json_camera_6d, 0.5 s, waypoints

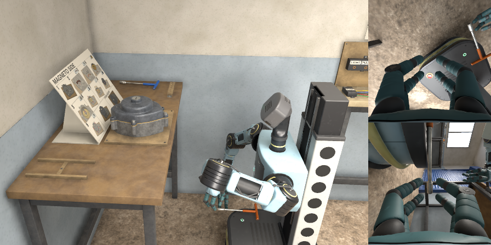R 221 465 1820, -10 47 -87, 0 -88 -48, 23, tips 19 -20 131, 19 20 131, -19 20 131, -19 -20 131. L 142 385 1520, 1 88 48, 66 -36 65, 22, tips 18 20 131, 19 -19 131, -19 -19 131, -19 19 131. Base. Camera 1520, 0 -88 -47
{"right": {"position": [0.221, 0.465, 1.820], "rotation": [0.995, 0.048, -0.085, 0.002, -0.879, -0.477], "gripper": 0.023, "thumb": [0.019, -0.020, 0.131], "index": [0.019, 0.020, 0.131], "middle": [-0.019, 0.020, 0.131], "ring": [-0.019, -0.020, 0.131]}, "left": {"position": [0.142, 0.385, 1.520], "rotation": [-0.748, -0.315, 0.585, 0.664, -0.362, 0.654], "gripper": 0.022, "thumb": [0.018, 0.020, 0.131], "index": [0.019, -0.019, 0.131], "middle": [-0.019, -0.019, 0.131], "ring": [-0.019, 0.019, 0.131]}, "base": [0.000, 0.000, 0.000]}

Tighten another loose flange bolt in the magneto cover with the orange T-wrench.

{"right": {"position": [0.229, 0.476, 1.799], "rotation": [0.995, 0.048, -0.085, 0.001, -0.879, -0.477], "gripper": 0.023, "thumb": [0.019, -0.020, 0.131], "index": [0.019, 0.020, 0.131], "middle": [-0.019, 0.021, 0.132], "ring": [-0.019, -0.020, 0.132]}, "left": {"position": [0.142, 0.385, 1.520], "rotation": [-0.748, -0.315, 0.584, 0.664, -0.362, 0.654], "gripper": 0.023, "thumb": [0.018, 0.020, 0.131], "index": [0.019, -0.019, 0.131], "middle": [-0.019, -0.020, 0.131], "ring": [-0.019, 0.019, 0.131]}, "base": [0.000, 0.000, 0.000]}
